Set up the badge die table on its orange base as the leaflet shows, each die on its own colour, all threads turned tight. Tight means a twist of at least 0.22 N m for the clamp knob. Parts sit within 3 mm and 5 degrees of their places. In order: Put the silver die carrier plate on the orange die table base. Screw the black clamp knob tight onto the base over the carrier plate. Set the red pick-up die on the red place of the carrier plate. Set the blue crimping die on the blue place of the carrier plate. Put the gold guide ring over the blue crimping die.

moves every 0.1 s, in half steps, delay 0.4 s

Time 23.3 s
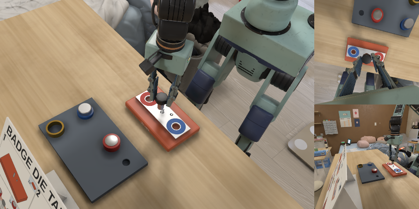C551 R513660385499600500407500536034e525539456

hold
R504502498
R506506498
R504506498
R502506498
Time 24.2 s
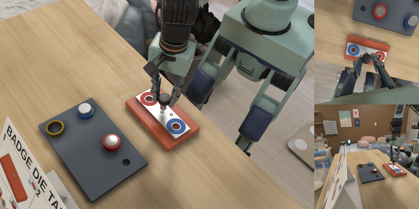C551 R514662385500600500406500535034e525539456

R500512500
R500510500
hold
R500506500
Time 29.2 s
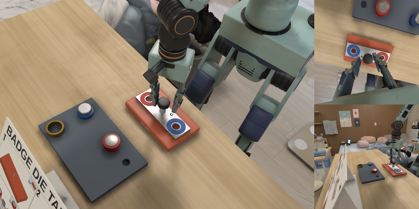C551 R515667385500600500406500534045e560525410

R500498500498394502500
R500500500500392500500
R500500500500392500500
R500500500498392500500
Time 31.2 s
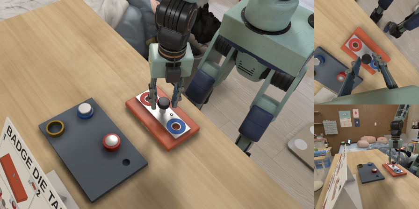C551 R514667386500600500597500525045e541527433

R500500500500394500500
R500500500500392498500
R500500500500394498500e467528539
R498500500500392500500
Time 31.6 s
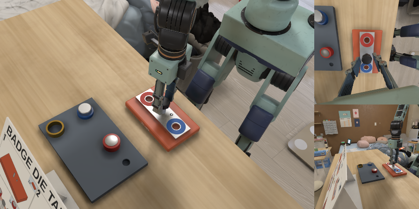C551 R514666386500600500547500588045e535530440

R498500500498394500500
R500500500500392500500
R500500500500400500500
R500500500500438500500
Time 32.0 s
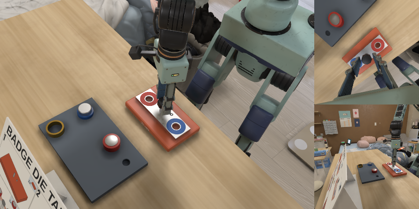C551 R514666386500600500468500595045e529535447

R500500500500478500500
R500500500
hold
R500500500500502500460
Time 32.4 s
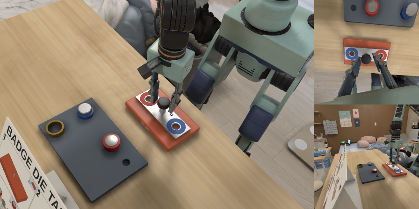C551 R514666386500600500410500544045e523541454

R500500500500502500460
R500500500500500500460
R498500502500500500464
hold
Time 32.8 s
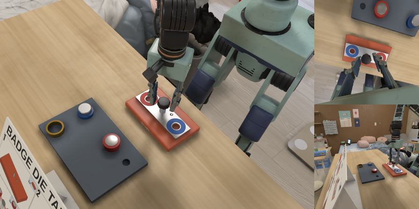C551 R514666386500600500406500534045e523541455

hold
R498500502500508500500
R498502502500546500500
R498502502500588500500
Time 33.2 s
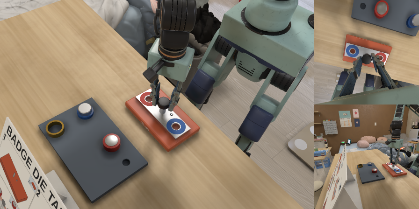C551 R514666385500600500406500535034e523541455

R498502502500608500500e525474473
R498502502500612500500
R500502502500614500500
R500502500500612500500
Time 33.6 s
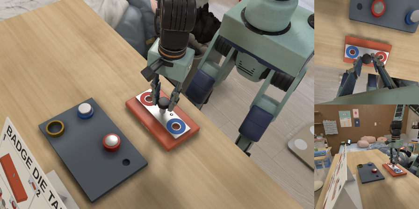C551 R514666385500600500412500548034e524540454

R500502500500610500500
R500502500500610500500
R500502500500612500500
R500502500502610500500
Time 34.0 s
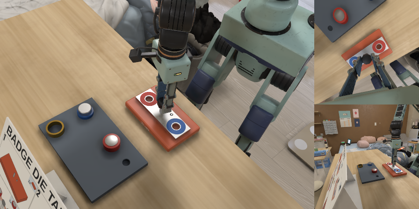C551 R514666386500600500476500597034e530534447

R502502500502610500500e521488470
R502502500502610500500
R502502500502612500500
R502504498502610500500
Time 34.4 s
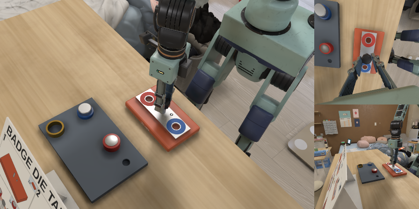C551 R514666386500600500556500583034e536529440

R500504498500608500500
R500504498500610500500
R500504498500610500500
R500504498500612500500
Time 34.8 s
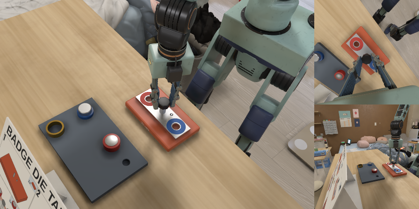C551 R514666386500600500599500513034e542526433

R500504498500610498500
R500504498500608498500
R502504500500610500500
R502504500502612500500e514500480
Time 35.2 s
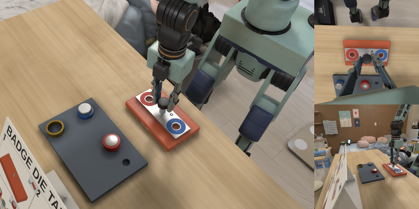C551 R514666386500600500577500436034e547525427

R502504500502610500500
R502504500502612498500
R502504500502610498500
R502504500502610498500
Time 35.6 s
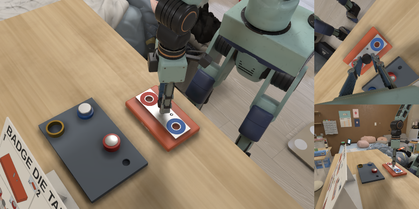C551 R514666386500600500503500400034e551524422

R502504500502608498500
R504504500502610498500
R504504500504610498500
R504504500504602496500
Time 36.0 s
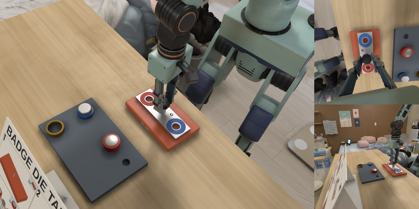C551 R514666386500600499427499431034e555524418

R504504500502564496500
R504504500500522498500
hold
hold
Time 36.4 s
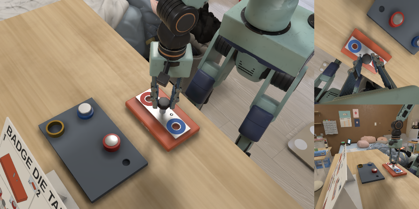C551 R513666386499600499400499507034e559525412

R504504500500498498511
hold
hold
R500502502500500498500
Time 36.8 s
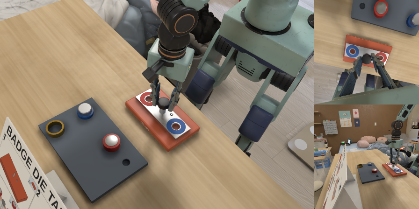C551 R513666386499600500406499535034e561525410

R500500500500492498500
R500500500500454500500
R500500500498412500500
R500500500498392500500
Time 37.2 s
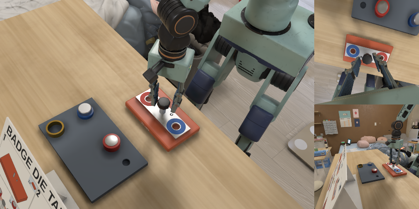C551 R514666386499600500406499535045e561525410

R498498500498388500500
R500498500498390500500e477496529
R500500500498392500500
R500500500500390500500
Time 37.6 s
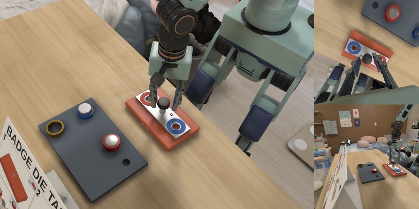C551 R514667386500600500400500502045e559525412

R500500500500390500500
R498500500498388500500
R498500500498392500500
R500498500498392500500
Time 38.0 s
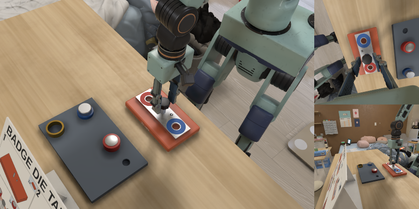C551 R514667386500600500432500426045e554524417

R502500500500390500500e477504529
R500500502500392500500
R498500500500392500500
R500500500500390500500
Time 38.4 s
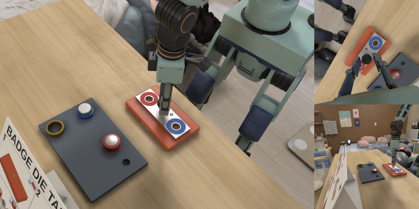C551 R514667386500600500509500400045e550525422

R500500500500392500500
R500500500500390500500
R500500500500390498500
R500500500500390498500
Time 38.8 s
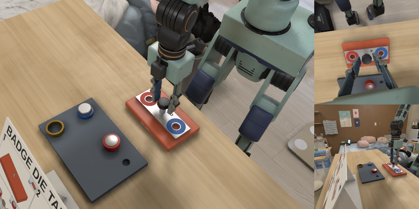C551 R514666386500600500581500441045e546525428

R498500500498392500500
R500500500498390500500e471514535
R500500500500392500500
R498500500500388500500
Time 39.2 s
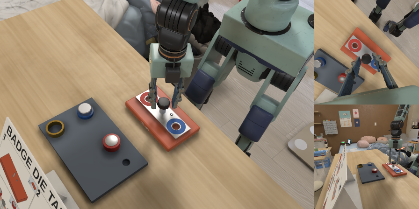C551 R514667386500600501598500520045e541527433

R498500500500388500500
R500500500500392500500
R500500500500390500500
R500500500500390500500e467528537
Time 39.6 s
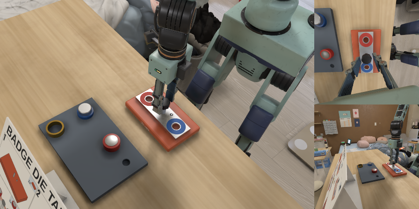C551 R514666386500600500552500586045e536530440

R500500500500392500500
R498500500500392500500
R500500500500400500500
R500500500500438498500
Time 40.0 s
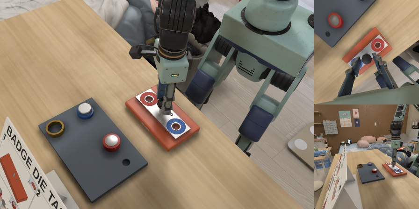C551 R514666386500600500469500595045e530534447

R500500500500478498500
hold
hold
R500500500500502500460
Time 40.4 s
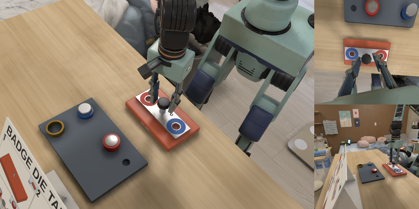C551 R514666386499600500410499544045e523541454

R500500500500502500460
R500500500500500500460
R498500502500500502464
R498500502500508502500
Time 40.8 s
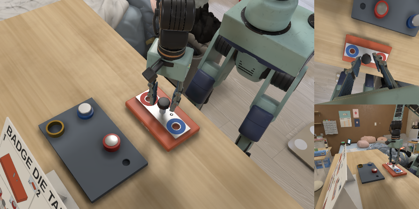C551 R514666386500600500406500534045e522542455

R498500502500548500500
R498502502500588500500
R498502502502608500500
R500502502502612500500e527474467
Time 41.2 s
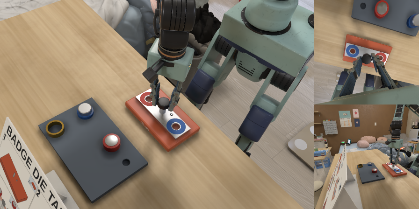C551 R514666385500600500406500535034e522541455

R500502502502612500500
R500502500502610502500
R500502500502608502500
R500502500502612500500
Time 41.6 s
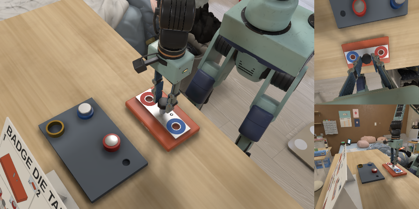C551 R514666385501600499438501579034e527537451

R500502500502610500500
R502502500502610500500
R502502500502610500500
R502502500502610500500
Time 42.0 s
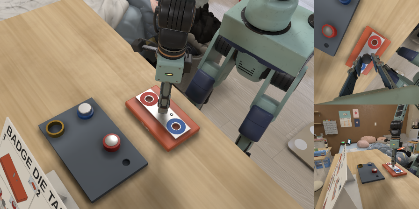C551 R514666386500600500518500598034e533531444

R502502500502608500500e519492474
R502502498500610500500
R500502498500610500500
R500502498500610500500
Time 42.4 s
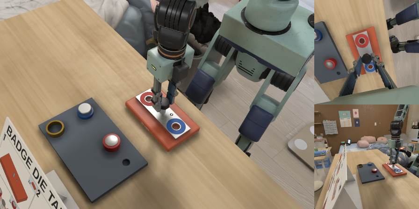C551 R514666386500600500585500552034e539528436

R500502498500612500500
R500502498500610500500
R500502498500608500500
R500502498500610498500
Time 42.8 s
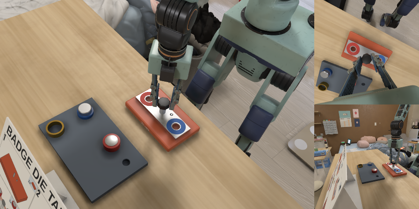C551 R514666386500600500596500473034e544526431

R500502500500610498500
R502502500502608500500
R502504500502610500500
R502504500502610500500
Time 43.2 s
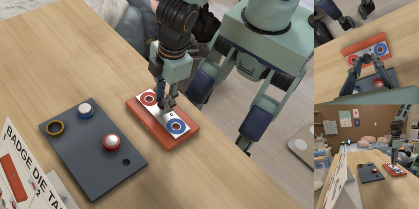C551 R514666386500600500543500410034e549525425

R502504500502608500500e515502478
R502504500502610498500
R502504500502610498500
R502504500502608498500
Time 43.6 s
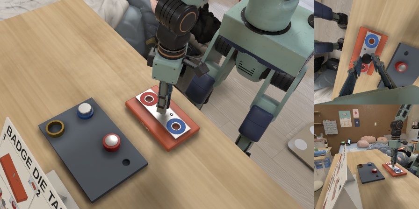C551 R514666386500600499462499408034e553524420

R504504500502608498500
R504504500502604498500
R504504500502564498500
R504504500502522498500
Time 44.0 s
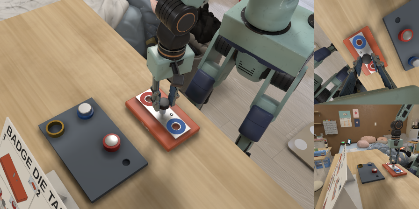C551 R514666386499600499406499467034e557524415

hold
hold
R504504500500498498511
hold
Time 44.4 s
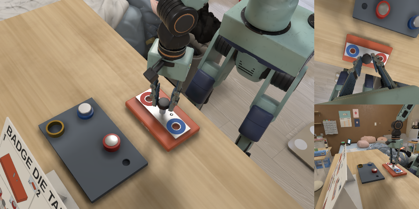C551 R513666386499600499406499534034e561525410

hold
hold
R500500500500474500500
R500500500500430500500
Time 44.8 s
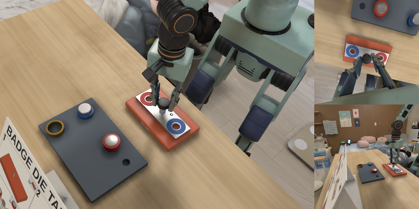C551 R514666386499600500406499535038e561525410

R500498500500400500500
R500498500498392500500
R500500500498392500500e475498529
R498500502500390500500
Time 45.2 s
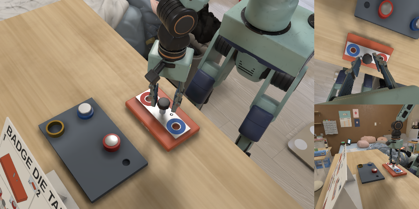C551 R514667385500600500402500520045e560525410

R498498500500390500500
R500498500498392500500
R500500500498392500500
R500500500500390500500
